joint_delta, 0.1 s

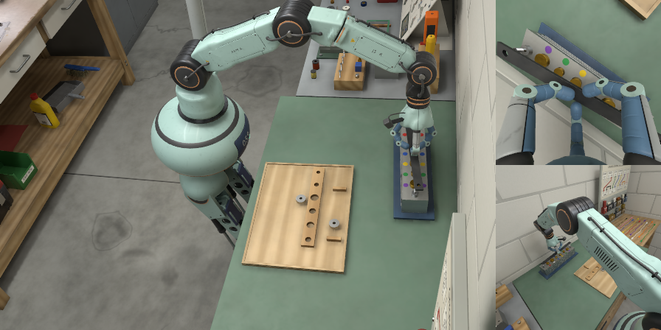R joints 6 53 60 -14 64 -95, 644 -121 117, -3 -23 -97, -10 97 -22, 19, tips 0 -15 129, 17 5 130, -18 7 131. Torso joints 318. Base. Camera 614 -1221 1270, -27 63 -72, 96 23 -16

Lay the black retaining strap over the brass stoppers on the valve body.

R498509481501509495485t500500500i491499495m510498495 B500500500
